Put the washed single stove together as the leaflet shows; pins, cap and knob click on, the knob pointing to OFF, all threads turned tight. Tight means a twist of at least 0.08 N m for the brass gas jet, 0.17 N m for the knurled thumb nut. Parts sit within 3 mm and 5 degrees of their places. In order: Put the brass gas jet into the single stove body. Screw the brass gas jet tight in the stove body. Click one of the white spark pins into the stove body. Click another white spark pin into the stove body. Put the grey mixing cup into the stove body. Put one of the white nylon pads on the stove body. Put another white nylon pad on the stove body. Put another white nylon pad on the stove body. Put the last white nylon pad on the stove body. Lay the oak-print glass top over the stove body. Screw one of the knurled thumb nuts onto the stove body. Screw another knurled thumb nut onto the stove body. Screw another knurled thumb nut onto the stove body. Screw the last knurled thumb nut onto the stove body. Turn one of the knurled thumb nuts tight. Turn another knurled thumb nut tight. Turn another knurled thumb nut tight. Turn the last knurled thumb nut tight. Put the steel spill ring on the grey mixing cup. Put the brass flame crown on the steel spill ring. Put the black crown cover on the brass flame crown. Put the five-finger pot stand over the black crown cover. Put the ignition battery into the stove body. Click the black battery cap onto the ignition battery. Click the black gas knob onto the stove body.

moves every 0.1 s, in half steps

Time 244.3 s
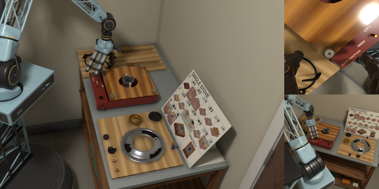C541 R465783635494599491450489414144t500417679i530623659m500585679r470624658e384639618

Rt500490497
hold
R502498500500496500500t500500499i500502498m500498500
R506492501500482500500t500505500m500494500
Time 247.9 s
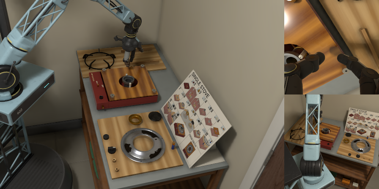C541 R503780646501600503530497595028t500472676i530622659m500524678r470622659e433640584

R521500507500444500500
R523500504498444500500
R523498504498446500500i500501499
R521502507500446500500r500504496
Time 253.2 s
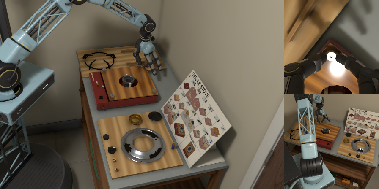C541 R523788652500600500574501432019t500477676i530611668m500519677r470611667e432660610

R498502498500592500500
R498502500500590500500
R498502500500590500500
R498502500500590500500
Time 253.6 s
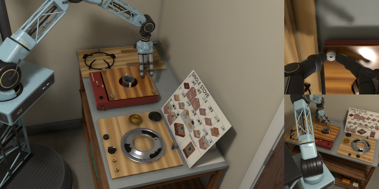C541 R522788652500600501513501401018t500477676i530611668m500519677r470611667e428662615

R500502500498590500500
R500502500498590502500
R498502498500590502500e481522531
R498502498500590500500i500501499
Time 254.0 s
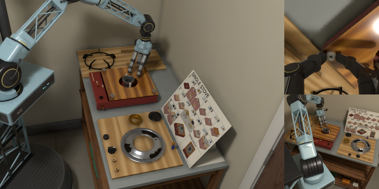C541 R522788652499600501447500415018t500477676i530611668m500518677r470611667e423666622

R498502500500568500500t500502499m500498499
R500498498500530500500t500501500i500500501m500501500
Rt500499500i500500501
Rm500501500
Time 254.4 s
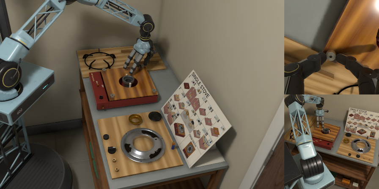C541 R522788652500600501424500436020t500476676i530613667m500519677r470611667e421668624

Rt500499500i500501499m500502500
Rt500498500i500502498
Rt500497500m500503500
R500498500498476500500i500502498
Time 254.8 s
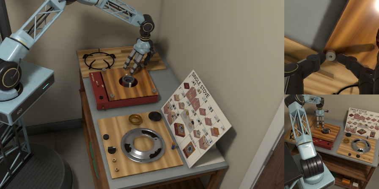C541 R522788652500600501424500435024t500474676i530609669m500521677r470611667e421668624

R502498500498440500500
R502498500500416500500i500507495r500506495
R502498498500410500500i500517487m500502501r500510493
R500498500500410500500r500510492
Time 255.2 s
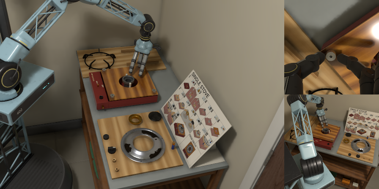C541 R523787651500600500470499405027t500473676i530613667m500523677r470616664e425665620

R502498500500410500500i500510492r500507494
R502498498500410500500i500504496r500504496e517488477
R500500500500412502500i500502498
R498500500500410502500i500502498r500502499
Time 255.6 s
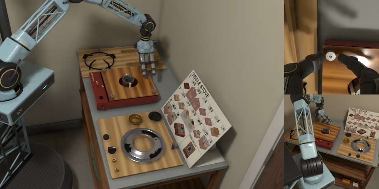C541 R523787652500600499537499407028t500473676i530622660m500524678r470623658e429662614

R500498500500408500500i500504496
R500498498502408500500
R500500500500408500500
R502500500500408500500i500504496
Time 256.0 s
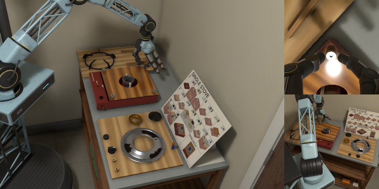C541 R523787652500600499589500454028t500473676i530622660m500524678r470625657e434659607

R500498502500408502500
R500498498500408502500
R500500498500406500500e518494473
R498500500502406500500
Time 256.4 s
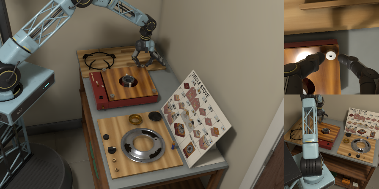C541 R523787652500600499597500523028t500473676i530622660m500524678r470625657e439658601

R498500500500408502500
R502500498500408502500
R500500500500408500500
R498498500500408500500
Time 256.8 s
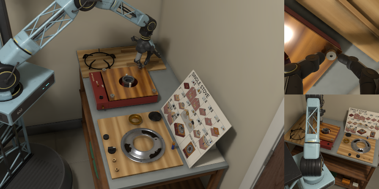C541 R523787652500600499558501581028t500473676i530622660m500524678r470625657e444657594

R498498500500408500500
R500500498500408502500
R500500498500408502500e520504473
R500500500500408500500
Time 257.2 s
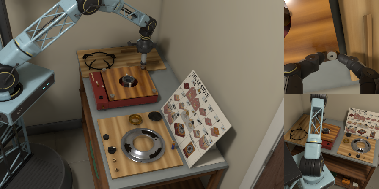C541 R523787652499600499491501600028t500473676i530622660m500524678r470625657e448658587

R498500500500406500500
R500502498500406500500
R500502498500408500500
R498500500500408502500
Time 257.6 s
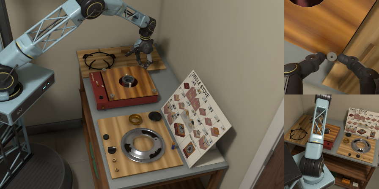C541 R523788652500600499428501569028t500473676i530622660m500524678r470624657e453660581

R500500500500408502500
R502502498500420500500t500504500i500503497m500497500
R500502498502448500500t500506500m500495500
R498498500502490500500m500495500
